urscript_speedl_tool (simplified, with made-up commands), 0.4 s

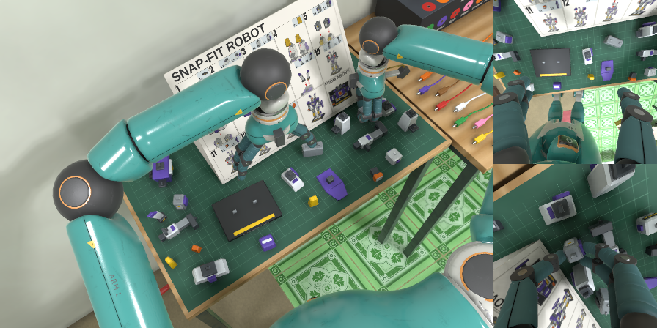R 183 856 591, 1 100 -4, 17 -4 -98, 21, tips 0 -21 145, 12 19 147, -12 14 146. L -28 692 387, 0 100 0, 94 0 34, 126, tips 0 75 145, 12 -74 147, -12 -74 147. Base. Camera 898, -11 88 47, 99 12 0

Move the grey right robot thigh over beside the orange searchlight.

right: speedl(in_tool([-0.025, 0.055, -0.145, 0.00, 0.00, -0.14]), a=5)
right: rq_move(243)
right: set_thumb([0.000, -0.002, 0.001])
right: set_index([0.000, 0.000, 0.000])
right: set_middle([0.000, 0.000, 0.000])
left: speedl(in_tool([0.000, 0.000, 0.000, 0.00, 0.00, 0.00]), a=5)
left: rq_move(0)
left: set_thumb([0.000, 0.000, 0.000])
left: set_index([0.000, 0.000, 0.000])
left: set_middle([0.000, 0.000, 0.000])
set_base([0.000, 0.000, 0.000])
